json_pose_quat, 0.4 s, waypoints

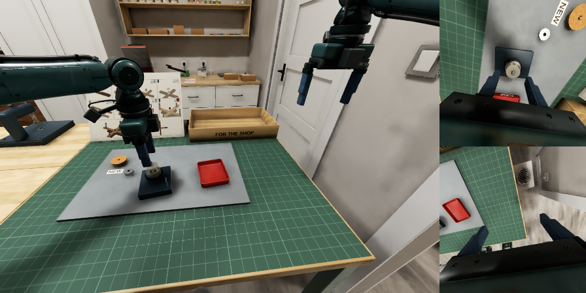R 501 -316 259, 1 0 -100, 0 -100 0, 110. L 495 151 119, 0 0 -100, 100 7 0, 53. Base. Camera 118 -9 382, 84 -8 -54, -10 -99 0
{"right": {"position": [0.501, -0.316, 0.259], "rotation": [0.001, -1.000, 0.000, -0.005], "gripper": 0.110}, "left": {"position": [0.495, 0.151, 0.119], "rotation": [0.002, 0.681, 0.732, 0.000], "gripper": 0.053}, "base": [0.000, 0.000, 0.000]}

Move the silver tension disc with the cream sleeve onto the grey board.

{"right": {"position": [0.501, -0.317, 0.259]}, "left": {"position": [0.496, 0.151, 0.068]}}
